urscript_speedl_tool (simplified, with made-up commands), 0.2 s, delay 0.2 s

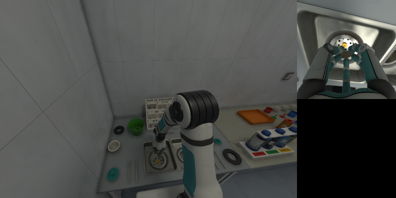R 80 788 418, 0 100 1, 81 0 -58, 28, tips 0 -22 147, 21 -7 146, 13 18 146, -13 18 147, -21 -7 146. Base. Camera 1648, 0 57 82, 100 0 0

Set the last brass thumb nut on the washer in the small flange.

speedl(in_tool([0.095, -0.048, -0.046, 0.00, 0.00, -0.65]), a=5)
rq_move(209)
set_thumb([0.000, 0.000, 0.000])
set_index([0.000, 0.000, 0.000])
set_middle([0.000, 0.000, 0.000])
set_ring([0.000, 0.000, 0.000])
set_little([0.000, 0.000, 0.000])
set_base([0.000, 0.000, 0.00])
